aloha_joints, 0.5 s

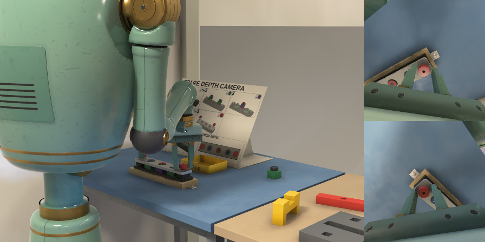R joints 4 -5 -7 108 121 139 99, 352 -183 66, 0 -1 -100, -55 84 -1, 34. L joints 52 4 -74 69 80 -103 -153, 434 -4 67, -1 0 -100, 91 40 -1, 35. Torso joints 422. Base. Camera -1105 -790 496, 91 38 -18, 38 -92 -1
[0.907, 0.071, -1.300, 1.212, 1.400, -1.801, -2.662, 0.32, 0.062, -0.088, -0.124, 1.878, 2.110, 2.425, 1.727, 0.31, 0.422, 0.000, 0.000, 0.000]

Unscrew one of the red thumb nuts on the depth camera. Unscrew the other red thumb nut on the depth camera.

[0.897, 0.066, -1.289, 1.212, 1.385, -1.809, -2.461, 0.00, 0.070, -0.029, -0.173, 1.878, 2.168, 2.424, 1.603, 0.00, 0.423, 0.000, 0.000, 0.000]
